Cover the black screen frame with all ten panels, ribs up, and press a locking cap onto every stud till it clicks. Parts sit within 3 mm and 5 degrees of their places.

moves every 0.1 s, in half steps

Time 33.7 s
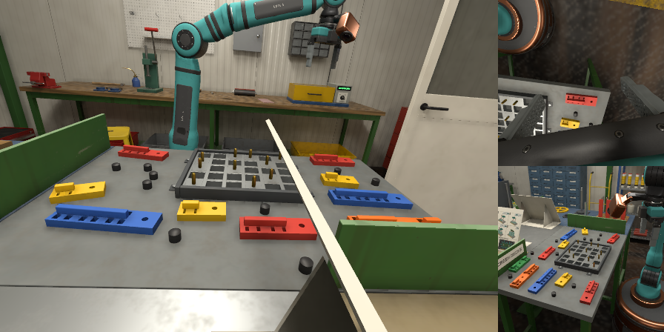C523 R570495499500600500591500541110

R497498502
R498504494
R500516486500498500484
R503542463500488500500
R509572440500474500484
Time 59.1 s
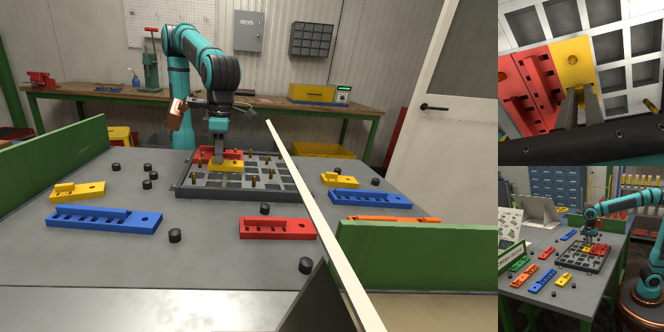C523 R484563406500600500504500400011

hold
hold
hold
R498500501498500501518
hold
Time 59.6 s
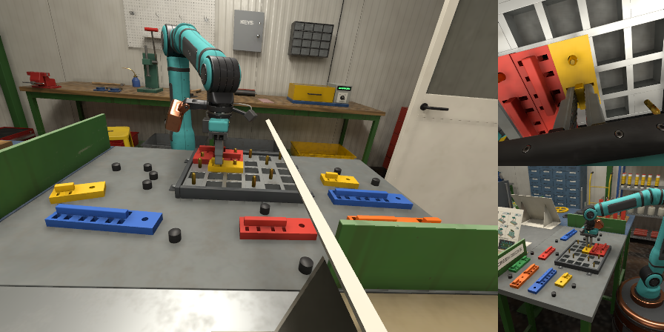C523 R484564406500600500504500400024

hold
hold
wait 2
R501480502
R504462495
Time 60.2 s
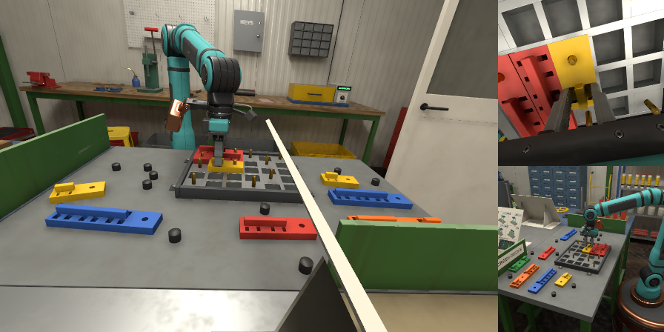C523 R484564406500600500504500400029

R522448462
R546446423
R570458381500498500500
R587476357
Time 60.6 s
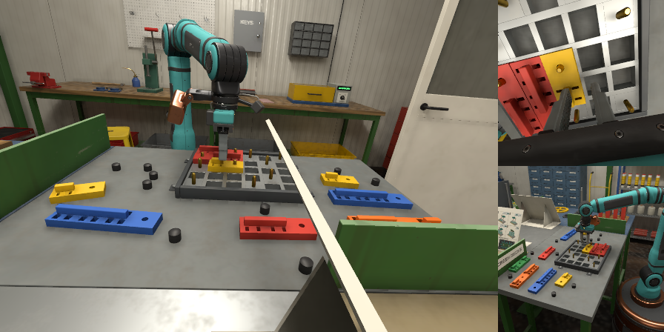C523 R489556397499600500504500400029

R594488345
R597496340500498500500
R596498338
R596502338499498498500
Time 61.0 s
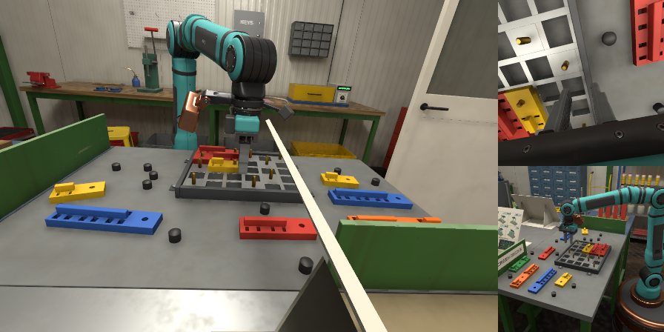C523 R503555374499600500505500400029

R594510342499498498500
R588520354
R569532387499498498500
R546538423
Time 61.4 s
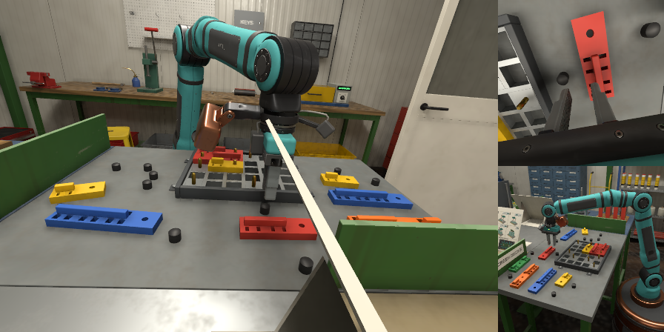C523 R517557351499600500506501400029

R523530459
R510516483
hold
hold
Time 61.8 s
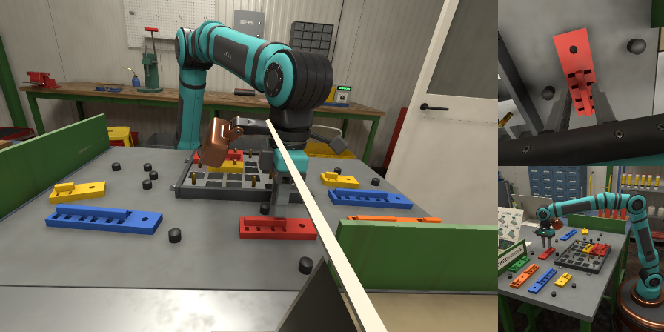C523 R520561346500600500507500400029

hold
hold
R498510501
R498522501
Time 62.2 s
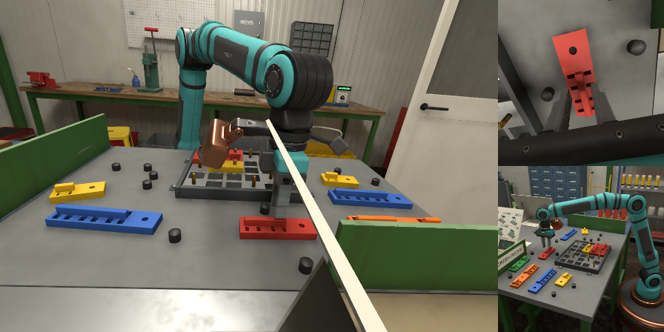C523 R520562346500600500507500400029

R498534501
R498540501
R498534501
R498524501
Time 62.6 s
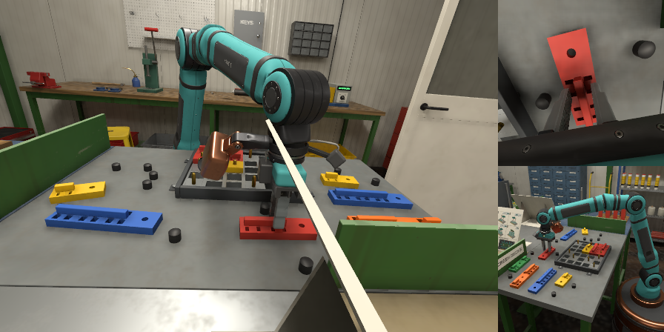C523 R520568346500600500507500400029

hold
hold
R498500501
R498498501500500500471
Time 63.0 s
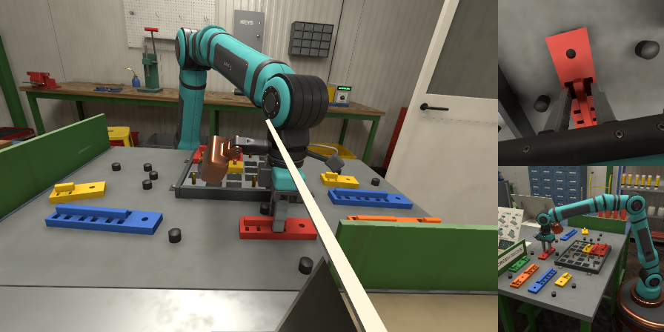C523 R520569346500600500507500400029

hold
hold
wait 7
R498480501
R498458504
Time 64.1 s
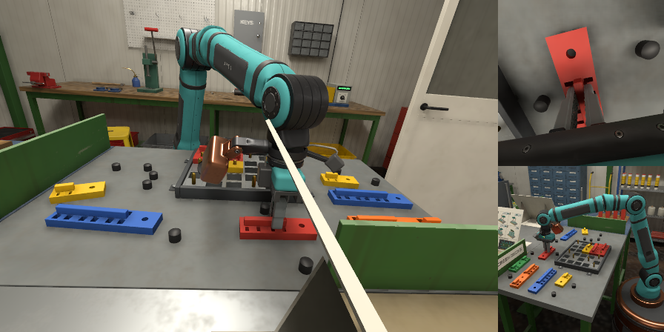C523 R520569346500600500507500400011

R498420514500498500500
R493394532500494500500
R488394570500472500500
R480414607500446500500
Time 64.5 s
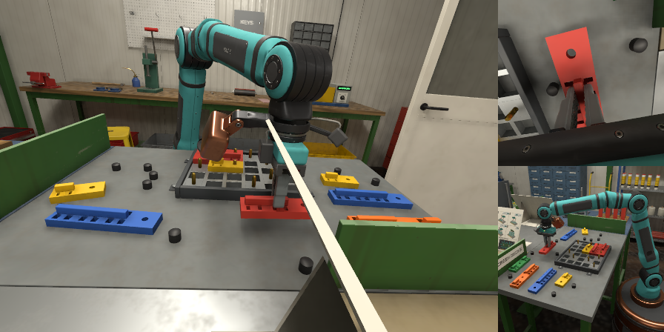C523 R519557349500600500510500401011

R477444634500420500500
R476470645500406500500
R474486646500398500500
R473494645500394500500
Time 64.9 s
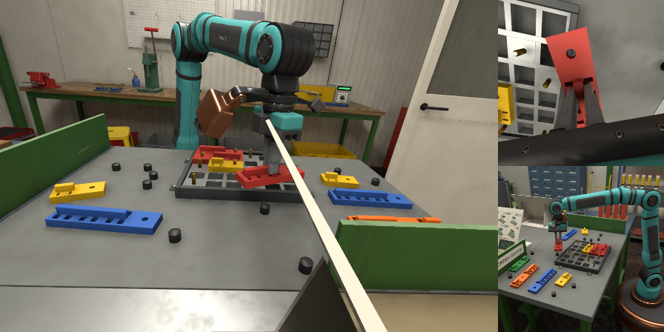C523 R516550369500600500552500414011

R474496646500392500500
R474496646500392500500
R472498647502392499500
R472498647502396499500
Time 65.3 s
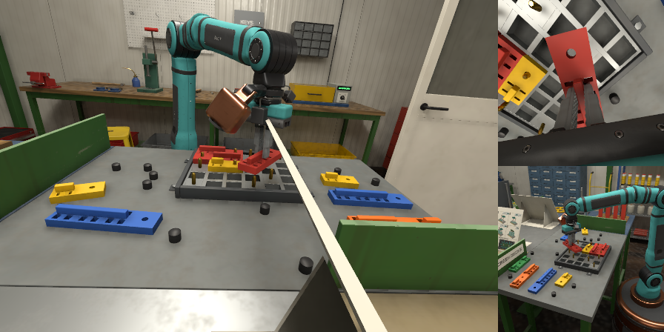C523 R512550391500600499589500455011

R473502649502406499500
R474508646500420500500
R478516621500446500500
R484520588
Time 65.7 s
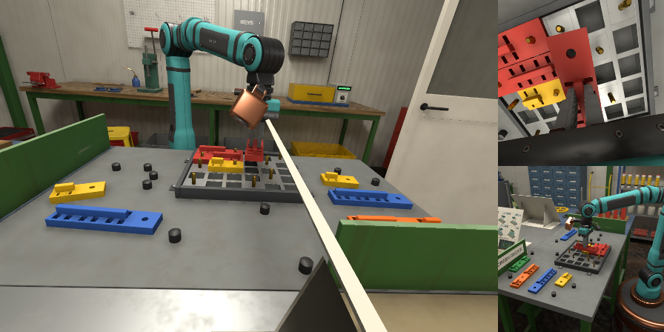C523 R509551412500600499600500499011

R490518549
R495510523
hold
hold
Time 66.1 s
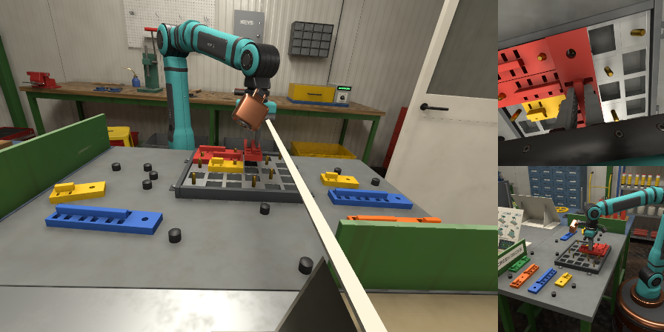C523 R507554418500600500600500504011

hold
hold
R498506501500498500500
R500516500
R500526500
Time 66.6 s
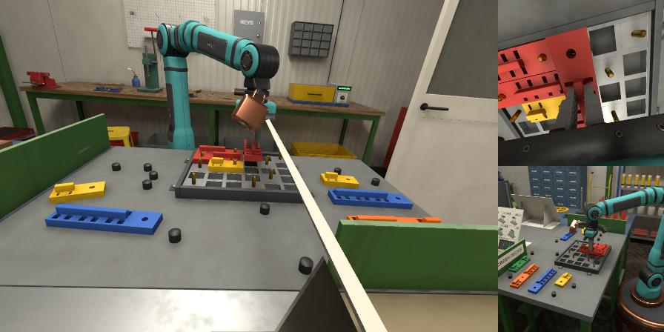C523 R507555418500600500600500504011

R501528502
R500528503
R500524503
R498522501
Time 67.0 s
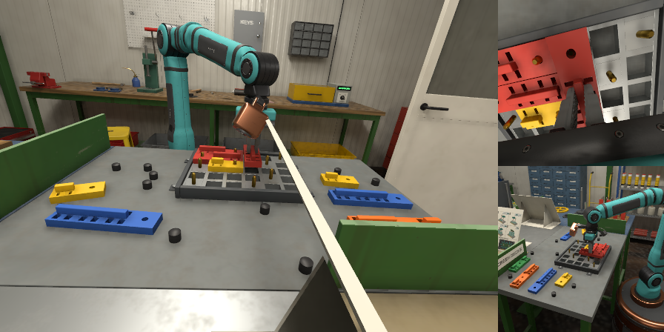C523 R508559418500600500600500505011

R498522501
R497520502
R497518502
hold
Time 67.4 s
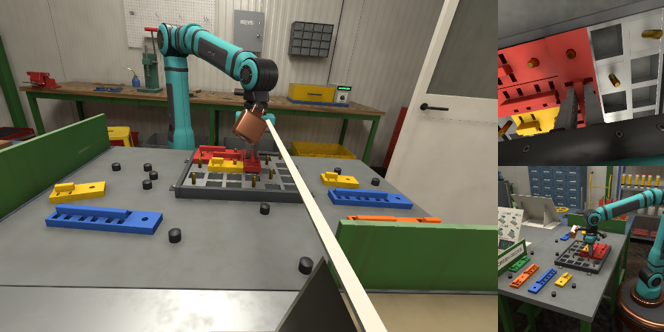C523 R507563418500600500600500505011

R498506501
hold
hold
R498500501500500500518
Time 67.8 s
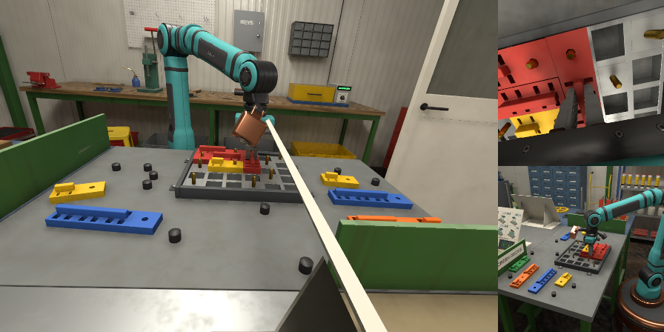C523 R507564418500600500600500505011

hold
hold
R498498501
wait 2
R498482501
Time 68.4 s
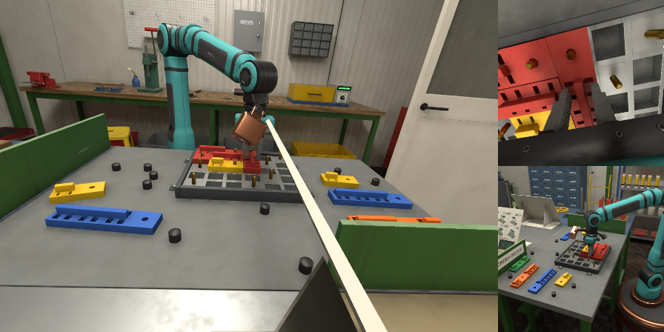C523 R507564418500600500600500505029

R502466496500500500495
R522450472498496501500
R545444443498490501500
R572456407499474506500
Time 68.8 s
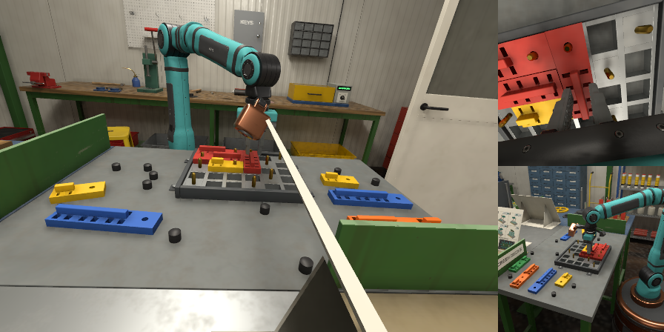C523 R510558415500600499600500506024

R588472386500456510500
R596486373498438514500
R600494368494426516500
R600496368492418516500
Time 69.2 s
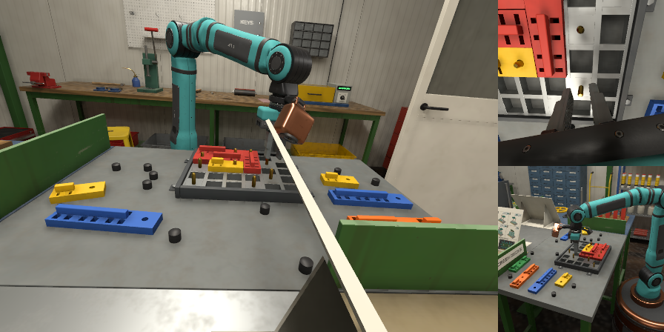C523 R523555397494600498594506532024

R601498367490416514500
R600498365489414515500
R602498364488414514500
R604498363486414512500
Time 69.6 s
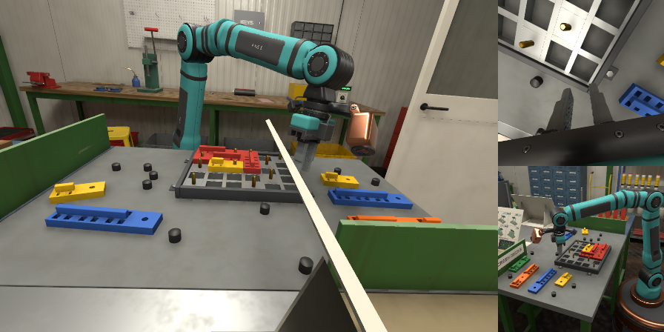C523 R539555377488599489571516569024

R604498363484414509500
R605496361483416507500
R605496361482416506500
R608496362481416504500
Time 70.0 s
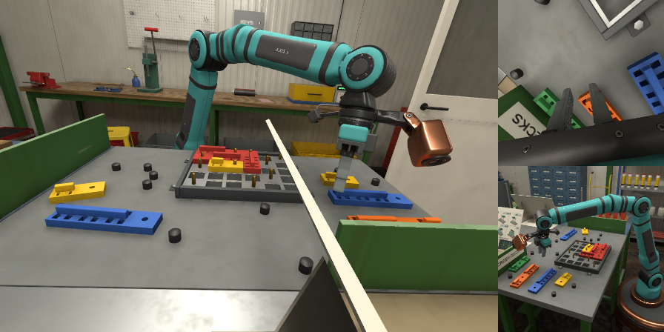C523 R555555356491597477534524591024

R608500362481420504500
R604506367484434502500
R597514377487452499500
R575522405492470499500
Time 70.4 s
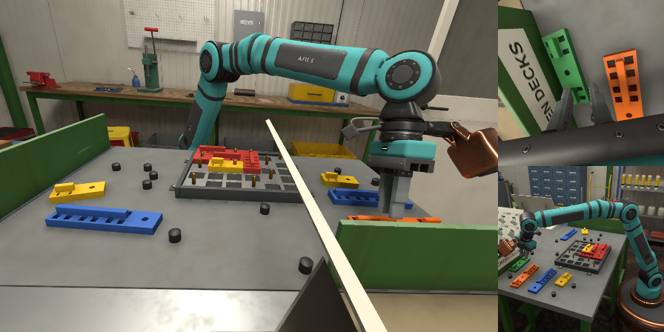C523 R569555339499595469501531595024

R548526436
R524520465
hold
hold
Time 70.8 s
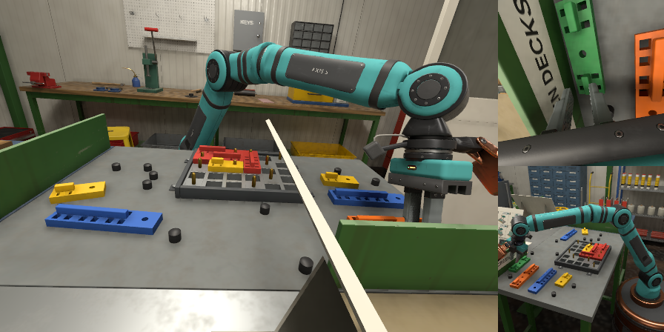C523 R577559328502594466492534594024

hold
hold
hold
R498510501
R498522501
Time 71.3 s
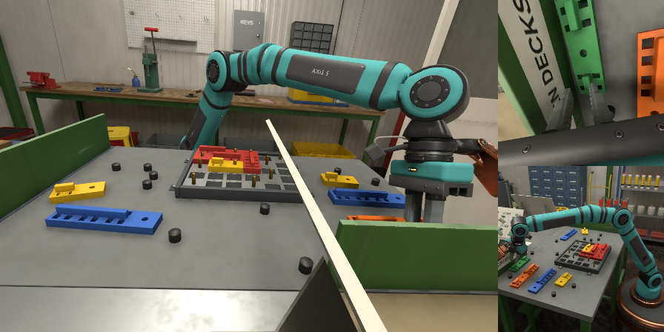C523 R577560328502594466492534594024

R498534501
R498538501
R497534502
R497524502
